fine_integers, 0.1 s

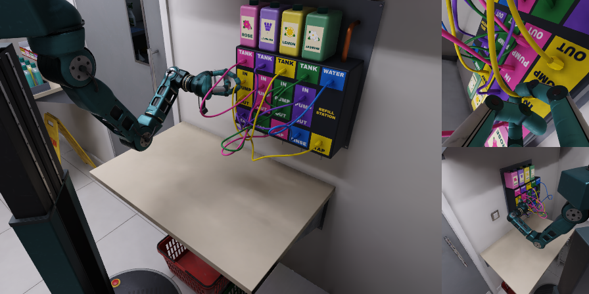R 552 175 1285, 98 -20 0, 20 98 0, 15, tips 0 29 106, 8 5 147, -8 5 147. Base. Camera 339 -815 1713, 12 82 -56, 99 -16 -2
55153,17497,128517,1636,15678,-1568,1548,0,2936,10636,781,451,14726,-844,487,14743,0,0,0

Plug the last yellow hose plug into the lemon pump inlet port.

55920,18421,128312,1552,15711,-1535,2183,0,2941,10559,-1319,-749,13026,1245,-706,13063,-3,0,-1
